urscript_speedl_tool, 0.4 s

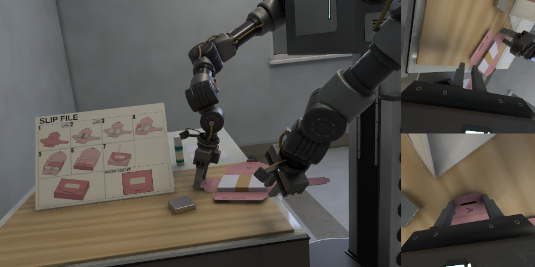R -44 407 1058, -28 96 6, 24 1 97, 64. L 140 344 804, -25 72 65, -21 -70 69, 17. Base. Camera 432, -2 23 97, 99 10 0

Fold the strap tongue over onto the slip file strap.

speedl(in_tool([0.006, 0.111, 0.002, -0.20, 0.00, 0.65]), a=5) # right
rq_move(119) # right
speedl(in_tool([0.002, -0.024, -0.006, -0.10, -0.04, 0.02]), a=5) # left
rq_move(215) # left
set_base([0.000, 0.000, 0.000])
